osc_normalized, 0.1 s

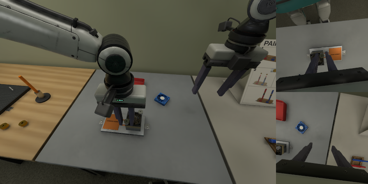R 408 -292 147, 0 0 -100, -18 -98 0, 84. L 344 23 76, 0 0 -100, 13 99 0, 29. Base. Head -4 46. Camera 150 -6 428, 69 -5 -72, -7 -100 0

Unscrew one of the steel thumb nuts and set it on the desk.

[0.000, 0.000, 0.000, 0.000, 0.000, 0.000, -0.31, 0.000, 0.000, 0.000, 0.000, 0.000, -0.314, 0.55, 0.000, 0.000, 0.000, 0.000, 0.000]
